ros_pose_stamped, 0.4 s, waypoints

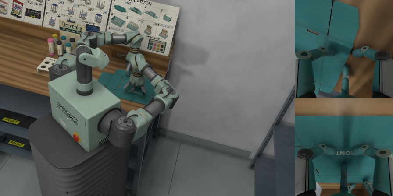R 483 136 4, 10 6 -99, -1 100 6, 47, tips 0 -31 132, 27 16 132, -28 16 132. L 584 284 5, -10 -8 -99, 20 97 -10, 49, tips 0 32 133, 27 -16 132, -31 -12 133. Base. Camera -535 -798 1232, 57 47 -68, 71 -70 11
right_pose: {position: {x: 0.4825, y: 0.1360, z: 0.0041}, orientation: {x: -0.005, y: 0.998, z: 0.029, w: 0.051}}
right_gripper: {position: 0.0467}
right_thumb: {thumb_x: 0.0000, thumb_y: -0.0314, thumb_z: 0.1325}
right_index: {index_x: 0.0266, index_y: 0.0155, index_z: 0.1321}
right_middle: {middle_x: -0.0275, middle_y: 0.0160, middle_z: 0.1324}
left_pose: {position: {x: 0.5844, y: 0.2835, z: 0.0051}, orientation: {x: -0.104, y: -0.992, z: 0.046, w: 0.046}}
left_gripper: {position: 0.0487}
left_thumb: {thumb_x: 0.0000, thumb_y: 0.0318, thumb_z: 0.1331}
left_index: {index_x: 0.0275, index_y: -0.0157, index_z: 0.1325}
left_middle: {middle_x: -0.0314, middle_y: -0.0120, middle_z: 0.1334}
base: {forward: 0.0000, left: 0.0000, turn_left: 0.000}

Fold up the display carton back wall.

right_pose: {position: {x: 0.4831, y: 0.1360, z: -0.0038}, orientation: {x: -0.005, y: 0.998, z: 0.029, w: 0.054}}
right_gripper: {position: 0.0500}
right_thumb: {thumb_x: 0.0000, thumb_y: -0.0324, thumb_z: 0.1349}
right_index: {index_x: 0.0306, index_y: 0.0165, index_z: 0.1361}
right_middle: {middle_x: -0.0271, middle_y: 0.0163, middle_z: 0.1325}
left_pose: {position: {x: 0.5827, y: 0.2775, z: 0.0137}, orientation: {x: -0.087, y: -0.978, z: 0.189, w: 0.009}}
left_gripper: {position: 0.0465}
left_thumb: {thumb_x: 0.0000, thumb_y: 0.0321, thumb_z: 0.1330}
left_index: {index_x: 0.0278, index_y: -0.0158, index_z: 0.1326}
left_middle: {middle_x: -0.0239, middle_y: -0.0180, middle_z: 0.1324}
base: {forward: 0.0000, left: -0.0002, turn_left: 0.000}
